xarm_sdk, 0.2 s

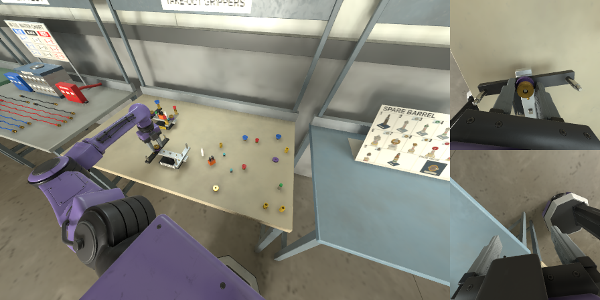R 351 -430 222, 0 0 -100, -97 25 0, 94. L 358 650 86, 0 0 -100, 100 -7 0, 37. Base. Head 34 48. Camera 115 44 669, 55 37 -75, 56 -83 0
right.set_servo_cartesian([350.7, -430.0, 221.6, -179.8, -0.1, -104.2])
right.set_gripper_position(850)
left.set_servo_cartesian([358.2, 650.2, 86.4, -180.0, 0.0, 85.8])
left.set_gripper_position(336)
base.move(0.0, 0.0, 0.0)
head.move(34.2, 48.4)

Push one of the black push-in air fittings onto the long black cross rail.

right.set_servo_cartesian([350.7, -430.2, 221.6, -179.8, -0.1, -104.2])
left.set_servo_cartesian([360.5, 645.3, 105.7, -180.0, 0.0, 86.3])
base.move(0.2, -0.1, 0.0)
